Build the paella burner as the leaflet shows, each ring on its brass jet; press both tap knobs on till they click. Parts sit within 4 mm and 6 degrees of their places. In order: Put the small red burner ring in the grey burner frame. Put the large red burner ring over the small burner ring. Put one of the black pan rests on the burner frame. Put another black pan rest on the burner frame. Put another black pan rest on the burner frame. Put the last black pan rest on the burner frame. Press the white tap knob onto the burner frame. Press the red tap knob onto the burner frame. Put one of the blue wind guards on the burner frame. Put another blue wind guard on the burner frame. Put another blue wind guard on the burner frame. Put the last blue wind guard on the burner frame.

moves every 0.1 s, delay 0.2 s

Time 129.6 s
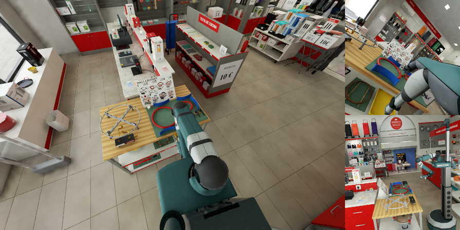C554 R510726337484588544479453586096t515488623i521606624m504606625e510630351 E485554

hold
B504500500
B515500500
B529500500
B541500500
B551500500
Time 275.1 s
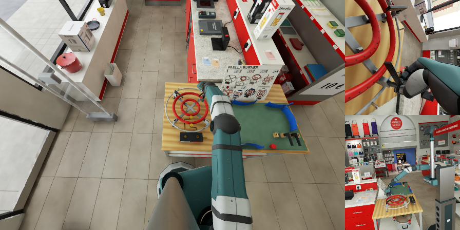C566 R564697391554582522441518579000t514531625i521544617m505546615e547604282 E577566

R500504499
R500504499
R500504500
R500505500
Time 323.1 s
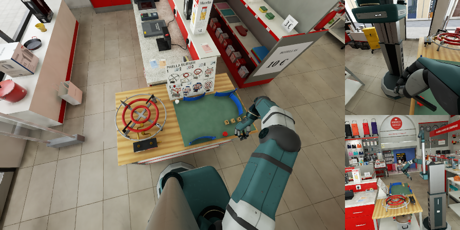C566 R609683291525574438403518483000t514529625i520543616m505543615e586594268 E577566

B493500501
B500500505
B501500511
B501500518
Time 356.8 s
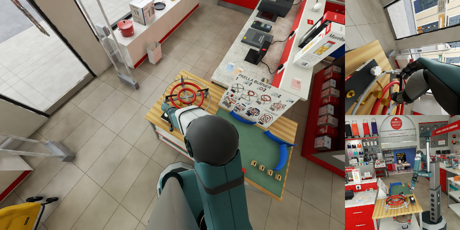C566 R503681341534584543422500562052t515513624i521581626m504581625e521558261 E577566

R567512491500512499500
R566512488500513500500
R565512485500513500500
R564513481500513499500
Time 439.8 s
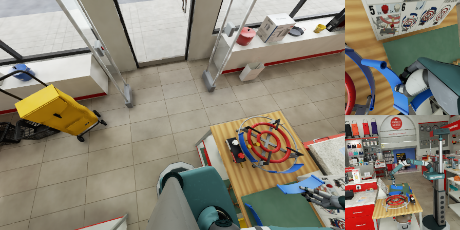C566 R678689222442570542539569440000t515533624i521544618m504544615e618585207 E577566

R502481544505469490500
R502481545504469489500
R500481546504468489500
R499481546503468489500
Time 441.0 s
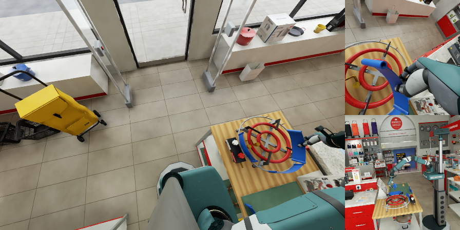C566 R678665281473593476575536555000t515533624i521544618m504544615e602570234 E577566

R486483551499470486500
R484482551499470485500
R481482551499470484500
R479483551499471484500
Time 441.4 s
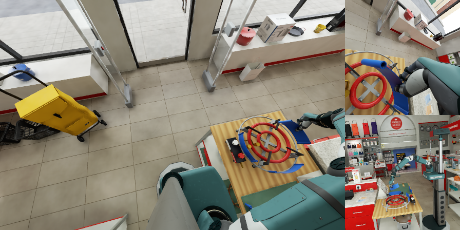C566 R675658302506595469548524584000t515533624i521544618m504544615e596568242 E577566

R477484552499471483500
R476487551499472483500
R476500545499476484500
R479514536500481487500
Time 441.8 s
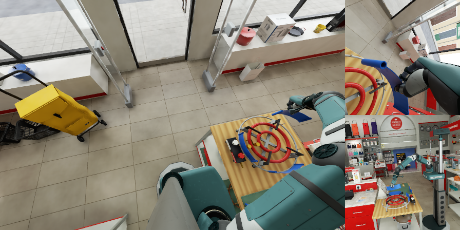C566 R668650325542588478511519598000t515533624i521544618m505544615e588566249 E577566

R486527522500488492500
R494533509500495496500
R498536502
R499535500
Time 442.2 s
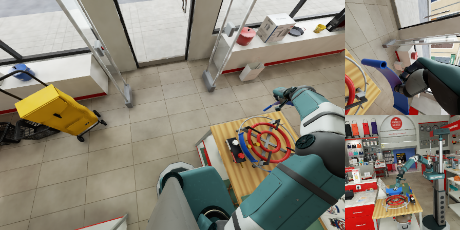C566 R660654341563578492487520597000t515533624i521544618m505544615e584569255 E577566

R499534500
R499535500
R499535500
R499534500
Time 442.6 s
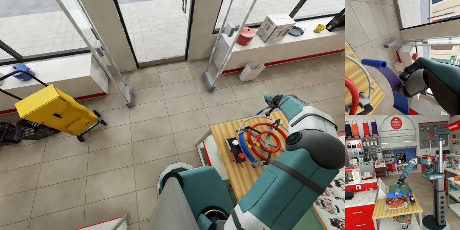C566 R660670342564577493486520597000t515533624i521544618m505544615e586577258 E577566

R499535500
R500533500
R500527499
R500519500
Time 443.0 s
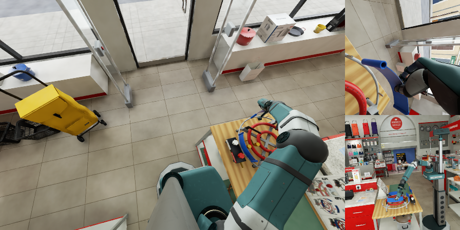C566 R660685342563577493486520597000t515533624i521544618m505544615e589586261 E577566

R499510500
hold
hold
hold
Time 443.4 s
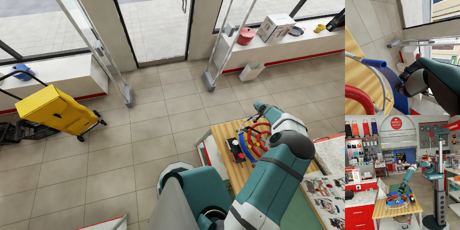C566 R660694342563577493486520597000t515533624i521544618m505544615e590593263 E577566

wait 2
R499500499
R497502499499499500500
R496503499
R496503499
R498504500
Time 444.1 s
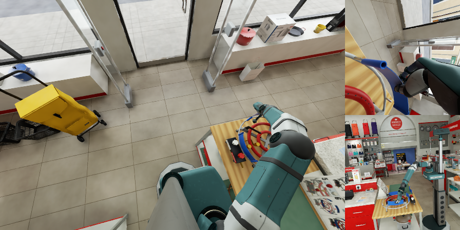C566 R659695342563577493485521597000t515533624i521544618m505544615e589593263 E577566

R500505500
R500506500
R500505500
R500505500
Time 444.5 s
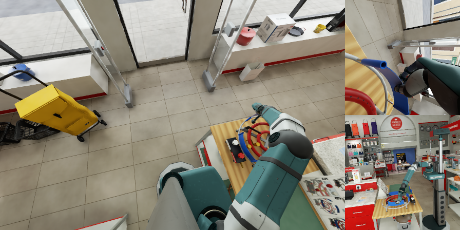C566 R658696342563577493485521597000t515533624i521544618m505544615e589594263 E577566

R500505499
R500505499
R499505499
R499505500
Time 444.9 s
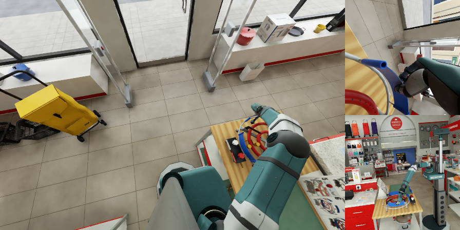C566 R658699341563577493485521597000t515533624i521544618m505544615e590596264 E577566

R500506500
R500506500
R500505500
R500504500
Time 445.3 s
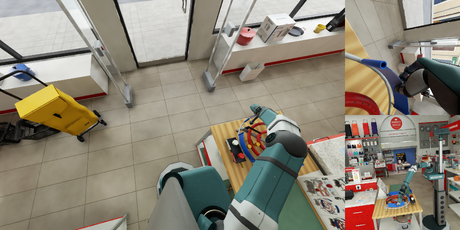C566 R658701342563577493485521597000t515533624i521544618m505544615e590598264 E577566

R500505499
R500505499
R500504500
hold
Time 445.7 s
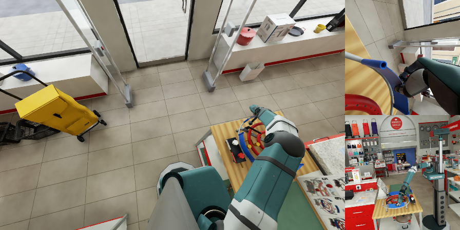C566 R658704341563577493485521597000t515533624i521544618m504544615e590599264 E577566

R500503499
hold
hold
Rt500495500i499497497m500498498
Rt502477500i499497496m500498497
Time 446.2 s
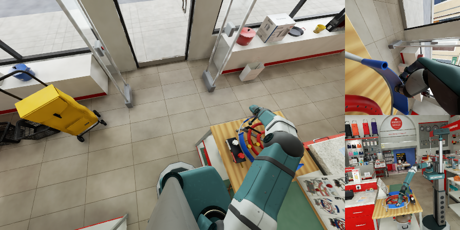C566 R658704342564577493485521597000t515533624i521543618m505544615e590600264 E577566

Rt505473500i500497496m501498496
Rt503477499i500496495
Rt499490499i500496497m500499499
Rt496501500i499495498m500501502
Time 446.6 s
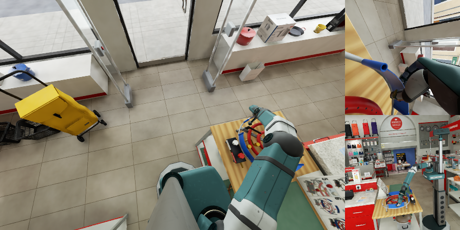C566 R658705341563577493485521597016t518510625i520542615m505542612e590600264 E577566

Rt497505501i499494500
Ri500494499m500501502
Rt500503500i500495500
Ri500497499
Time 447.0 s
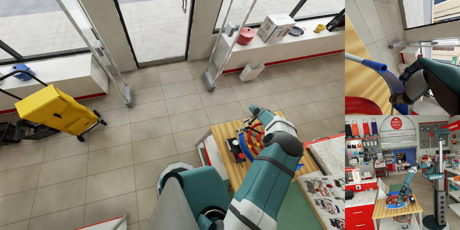C566 R658705342564577493485521597018t515508625i520540616m505542613e590600264 E577566

Ri500499498
R501502498i501502499
Rt500515499i502526508m499519509
R500499501t500515500i503534510m499519510
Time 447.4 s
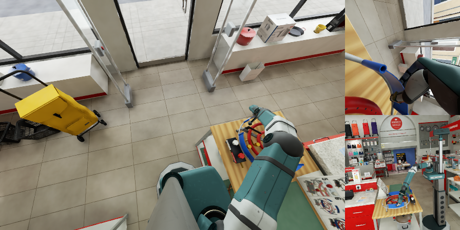C566 R658705342563577493485521597016t515511625i519540616m505543614e590600264 E577566

R498495504500499500500m499520508
R497488505i500508502m500512504
R497481504i499498500m500507502
R495476502i499495500
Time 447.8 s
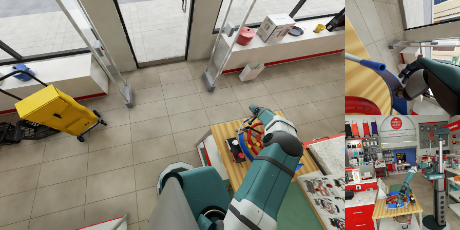C566 R658704343563577494484521596029t515524625i522573626m504564624e590600264 E577566

R489475502500500501500i500497499
R472483504501500503500
R454493505502499504500
R443499504502499505500
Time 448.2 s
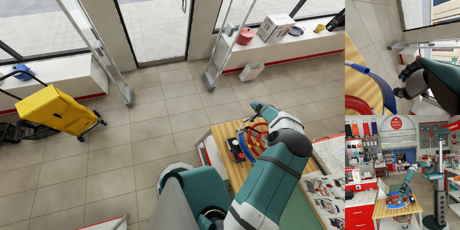C566 R651693345562578495483520597028t515525625i521568625m504568625e586589264 E577566

R439502502502499506500
R439503500502499506500
R438504498502499506500
R437504495502498506500
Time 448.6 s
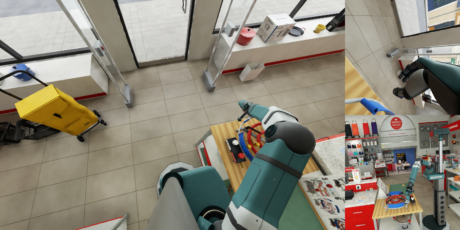C566 R629694346556583499480515597028t515525625i521568625m504568625e579581266 E577566

R437503493501498507500
R438503490501499507500
R439504488501499507500
R439504485501498507500
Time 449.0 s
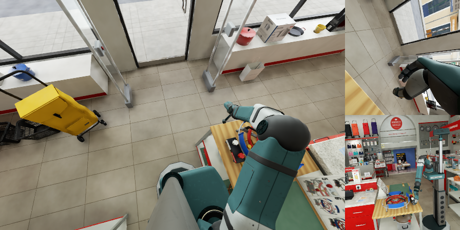C566 R598696342547588503476510597028t515525625i521568625m504568625e565572268 E577566

R439504482501498507500
R441503480500498507500
R442504477500499507500
R443504473500499508500
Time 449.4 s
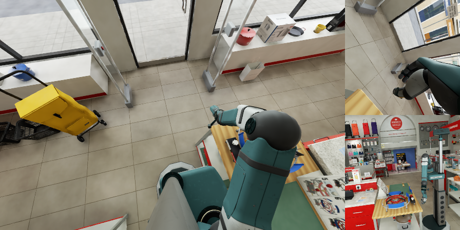C566 R575697336540592505473506596028t515525625i521568625m504568625e557568268 E577566

R444504471500498507500
R446504468499498507500
R447505465499499508500
R450504462499499508500
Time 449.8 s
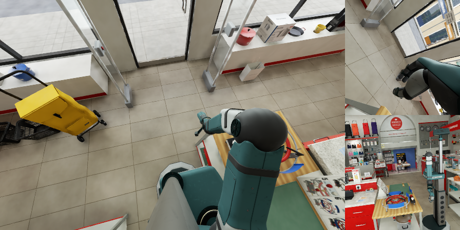C566 R548699322528596506470503595028t515525625i521568625m504568625e543562267 E577566

R452504459498498507500
R454505456498498508500
R458505456498499508500
R467504462497499506500
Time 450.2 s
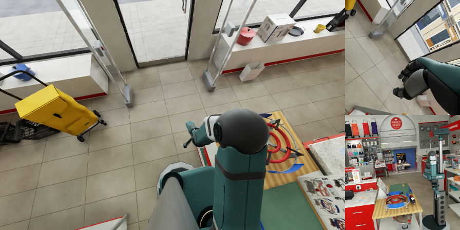C566 R529701307519598505468501595028t515525625i521568625m504568625e535561266 E577566

R477503472498499504500
R488502485
R495501495499500501500
hold
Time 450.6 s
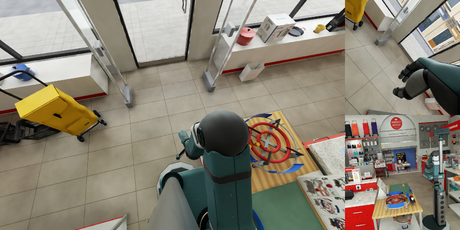C566 R517702292511599503467501594028t515525625i521568625m504568625e525561265 E577566

R499500500500500500500
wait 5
R499500499
hold
hold
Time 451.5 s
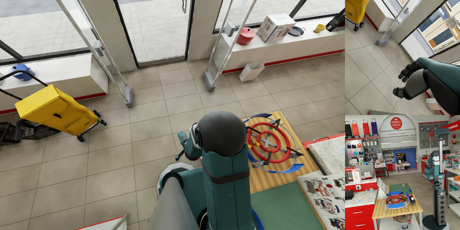C566 R516703292510599502467501594028t515525625i521568625m504568625e524561265 E577566

hold
B500500499
B500500494
B500500487
B500500480
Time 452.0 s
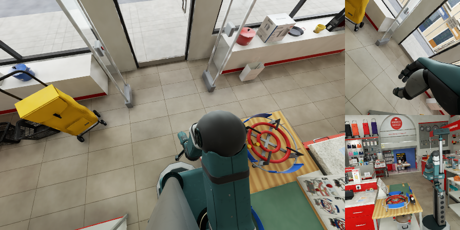C566 R516703291510599502466501594028t515525625i521568625m504568625e524561265 E577566

R501500500 B500500473
B500500467
B500500461
B500500455
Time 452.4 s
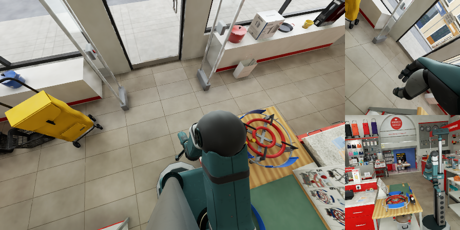C566 R516703291510599502467501594028t515525625i521568625m504568625e523561265 E577566

B500500449
B500500444
B500500439
R501499500 B500500434
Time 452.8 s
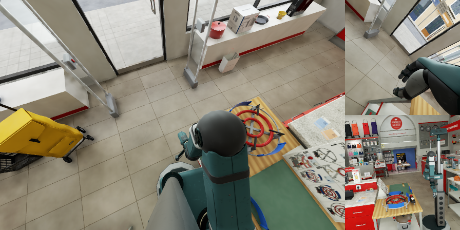C566 R516703291510599502467501594028t515525625i521568625m504568625e523561265 E577566

B500500431
B500500427
B500500424
B500500421
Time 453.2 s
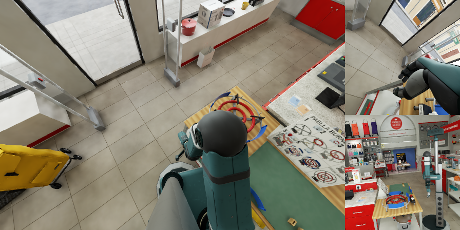C566 R517702291510599502467501594028t515525625i521568625m504568625e524561265 E577566

B500500419
B500500417
B500500416
B500500416
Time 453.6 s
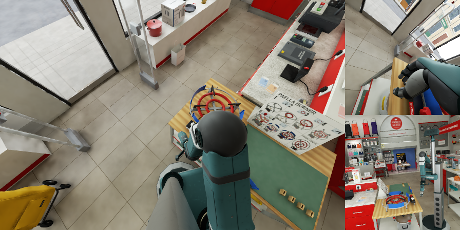C566 R517702291510599502467501594028t515525625i521568625m504568625e522561265 E577566

B500500417
B500500417
B500500418
B500500420
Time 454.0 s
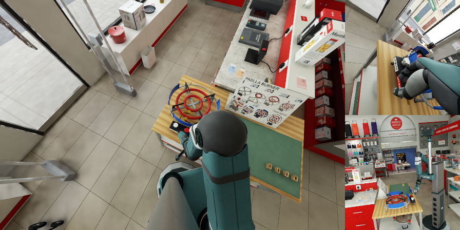C566 R516702291510599502467501594028t515525625i521568625m504568625e522561265 E577566

B500500422
B500500426
B500500429
B500500432
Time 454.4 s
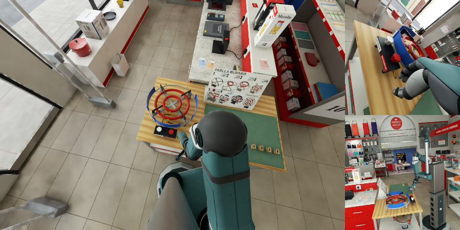C566 R516702291510599502467501594028t515525625i521568625m504568625e522561265 E577566

B500500437
B500500442
B500500447
B500500452
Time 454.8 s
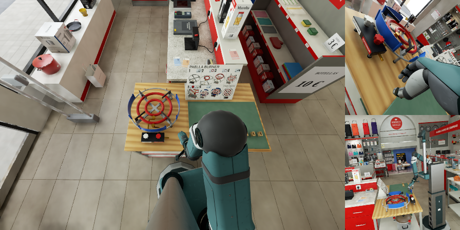C566 R516702291510599502467501594028t515525625i521568625m504568625e523561265 E577566

B500500458
R500500499 B500500464
B500500471
B500500477
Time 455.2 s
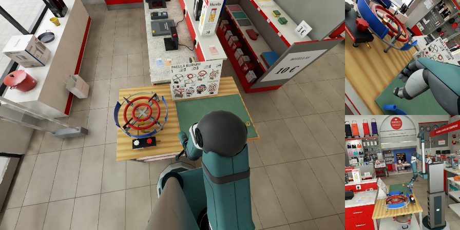C566 R516702291510599502467501594028t515525625i521568625m504568625e523561265 E577566

R499500500 B500500484
B500500491
B502500497
B512500499
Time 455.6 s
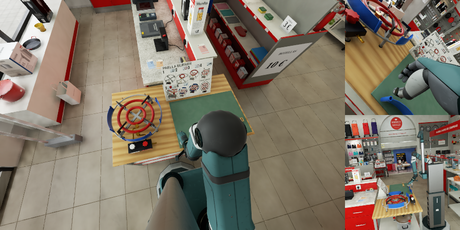C566 R516703291510599502466501594028t515525625i521568625m504568625e524561265 E577566

B527500500
B541500500
B548500500
B547500500
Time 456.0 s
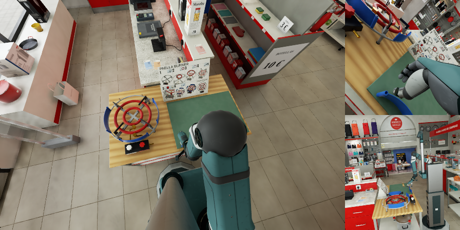C566 R517702291510599502467501594028t515525625i521568625m504568625e523561265 E577566

B538500500
B524500500
hold
hold
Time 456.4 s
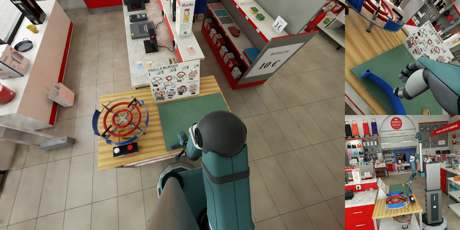C566 R516703291510599502466501594028t515525625i521568625m504568625e522561264 E577566

hold
hold
hold
hold
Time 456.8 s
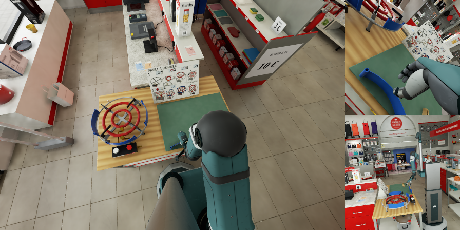C566 R516703291510599502466501594028t515525625i521568625m504568625e525561265 E577566

hold
hold
hold
R502509499500501501500
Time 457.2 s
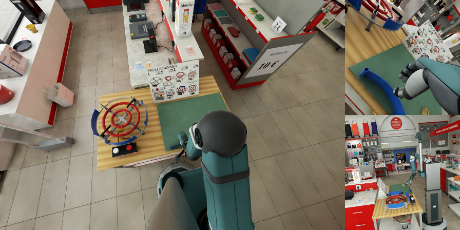C566 R516703291510599502466501594028t515525625i521568625m504568625e524561265 E577566

R502518499500502501500
R502521500
R501520500
R500519499
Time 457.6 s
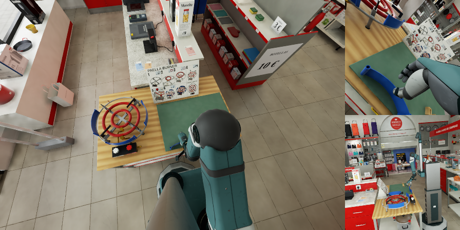C566 R517708291509600502468501595028t515525625i521568625m504568625e524565268 E577566

R500518500
R500513500
R500507500
hold
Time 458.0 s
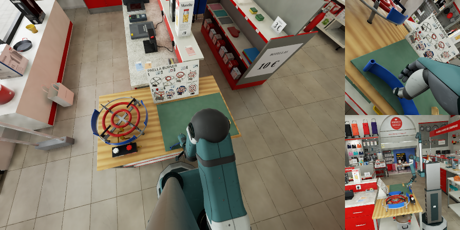C566 R517716291509600502468501595028t515525625i521568625m504568625e523574273 E577566

hold
hold
Rt500506500i500496501m500495500
hold
Rt500506500i500495500m500495500
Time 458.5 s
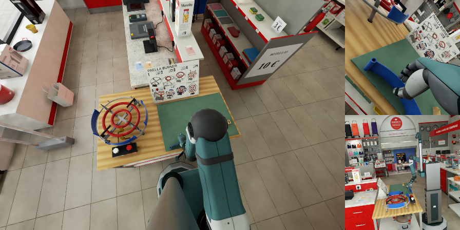C566 R517717291509600502468501595027t515526625i521568625m504568625e523576274 E577566

Rt500506500i500493500m500494500
Rt500505500i500493500m500495500
Rt500505500i500494500m500494500
Rt500506500i500493500m500494500
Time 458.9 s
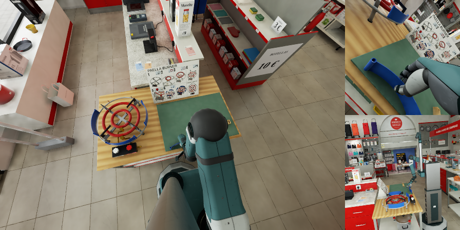C566 R517717291509600502468501595012t515533625i521561626m504561626e523576274 E577566

Rt500506500i500493500m500494500
Rt500506499i500494499m500494499
Rt500505498i499494498m500498499
Rt501513495i499491496m500498498
